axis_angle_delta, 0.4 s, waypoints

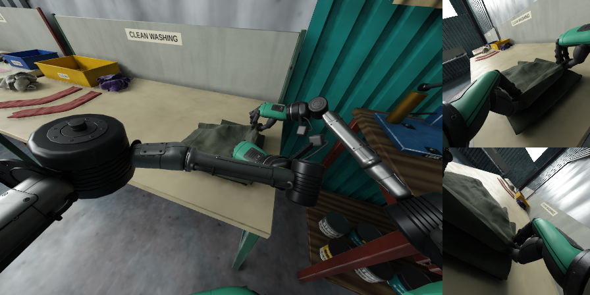R 643 -230 893, 37 28 -89, 43 79 43, 4, tips 18 32 125, 23 50 125, 4 51 126, -13 47 121, -28 88 110. L 471 -141 896, 48 -8 -87, -71 -63 -33, 4, tips 13 -31 125, 24 -49 125, 6 -51 127, -13 -48 122, -27 -49 109. Base. Head -9 32. Camera 176 -14 1234, 72 -13 -68, -15 -99 3

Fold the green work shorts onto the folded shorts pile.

right position: -0.1 -0.3 0.0; rotation: 0.99 -0.11 -0.03 0.5; gripper: 0.0; thumb: 0.0 2.6 -1.0; index: -0.4 -1.5 -0.7; middle: 0.1 -0.7 -0.4; ring: 0.0 0.0 0.1; little: 0.1 0.1 0.0
left position: -0.3 -0.3 -0.2; rotation: -0.01 0.62 -0.78 0.4; gripper: 0.0; thumb: 0.5 -3.1 -1.1; index: -0.6 1.6 -0.7; middle: -0.1 1.1 -0.6; ring: 0.0 0.0 -0.1; little: -0.1 0.0 0.0
base: 0.0 0.0 0.0
